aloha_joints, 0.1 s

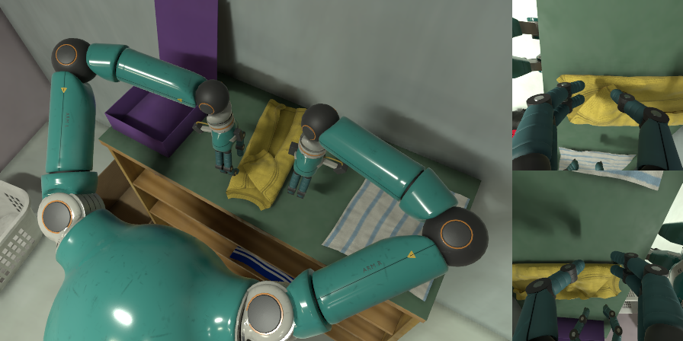R joints 143 80 -87 122 118 -83 -113, 425 -150 941, 2 13 -99, -100 -6 -3, 37, tips 0 -28 145, 12 26 147, -12 26 147. L joints 152 58 -99 115 -63 71 87, 427 33 916, 5 -10 -99, 100 7 4, 37, tips 0 28 146, 12 -26 147, -12 -27 147. Torso joints 323. Base. Camera -59 -319 1758, 47 29 -83, 44 -90 -6
[2.655, 1.009, -1.720, 2.015, -1.098, 1.232, 1.511, 0.29, 0.000, 0.028, 0.146, 0.012, -0.026, 0.147, -0.012, -0.027, 0.147, 2.493, 1.402, -1.519, 2.121, 2.051, -1.440, -1.974, 0.29, 0.000, -0.028, 0.145, 0.012, 0.026, 0.147, -0.012, 0.026, 0.147, 0.323, 0.000, 0.000, 0.000]

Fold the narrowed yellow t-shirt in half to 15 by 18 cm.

[2.673, 1.025, -1.715, 2.069, -1.102, 1.217, 1.553, 0.30, 0.000, 0.027, 0.146, 0.012, -0.026, 0.147, -0.012, -0.027, 0.147, 2.524, 1.351, -1.534, 2.176, 2.046, -1.391, -1.883, 0.30, 0.000, -0.028, 0.145, 0.012, 0.027, 0.147, -0.012, 0.027, 0.147, 0.323, 0.000, 0.000, 0.000]
